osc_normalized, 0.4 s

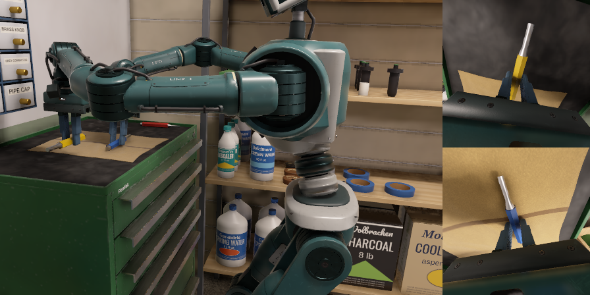R 528 -59 978, 0 25 -97, -100 1 1, 18. L 571 109 1018, 0 1 -100, 100 -3 0, 18. Base. Camera 25 948 1265, 18 -95 -26, -98 -19 3

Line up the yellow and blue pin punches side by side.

[-0.003, -0.004, -0.006, 0.000, 0.000, 0.000, 0.15, 0.000, 0.000, 0.000, 0.000, 0.000, 0.000, 1.00, 0.000, 0.000, 0.000]
